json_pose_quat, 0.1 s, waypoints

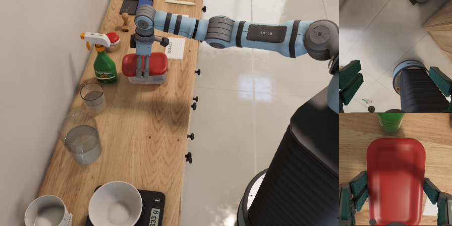R 333 -685 79, 4 -14 -99, -61 -79 8, 97. L 552 212 66, 0 0 -100, 0 -100 0, 120. Camera 795 98 991, -35 -48 -80, -79 61 -2
{"right": {"position": [0.333, -0.685, 0.079], "rotation": [0.059, 0.944, -0.321, 0.042], "gripper": 0.097}, "left": {"position": [0.552, 0.212, 0.066], "rotation": [0.000, -1.000, 0.000, 0.000], "gripper": 0.120}}

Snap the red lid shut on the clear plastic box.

{"right": {"position": [0.330, -0.688, 0.073], "rotation": [0.061, 0.944, -0.321, 0.042], "gripper": 0.087}, "left": {"position": [0.553, 0.212, 0.066]}}
